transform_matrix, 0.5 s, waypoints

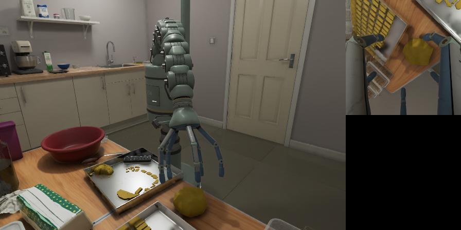R 504 622 826, 30 42 -85, -93 34 -16, 157, tips 0 -85 191, 81 -26 191, 50 69 191, -50 68 191, -81 -26 191. Camera 883 944 1174, -66 -68 -32, -71 70 -2
matrix: -0.219 -0.927 0.304 0.504 -0.841 0.337 0.423 0.622 -0.495 -0.163 -0.854 0.826; gripper: 0.157; thumb: 0.000 -0.085 0.191; index: 0.081 -0.026 0.191; middle: 0.050 0.069 0.191; ring: -0.050 0.068 0.191; little: -0.081 -0.026 0.191

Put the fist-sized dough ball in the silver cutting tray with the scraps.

matrix: -0.211 -0.930 0.300 0.507 -0.841 0.329 0.430 0.633 -0.499 -0.162 -0.851 0.772; thumb: 0.000 -0.084 0.191; ring: -0.050 0.069 0.191
